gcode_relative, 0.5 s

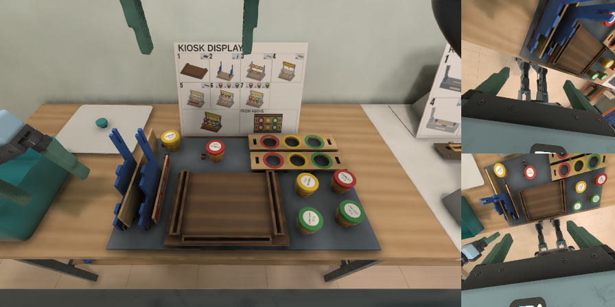R 431 41 425, 0 0 -100, 0 -100 0, 110. L 353 304 227, -4 -35 -94, 23 -92 33, 110. Base. Head 0 50. Camera 176 0 521, 64 0 -77, 0 -100 0

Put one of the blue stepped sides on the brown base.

T2 G91 G1 X3.6 Y-54.9 Z-9.4 A6.1 B-0.6 C-6.5 S110.0
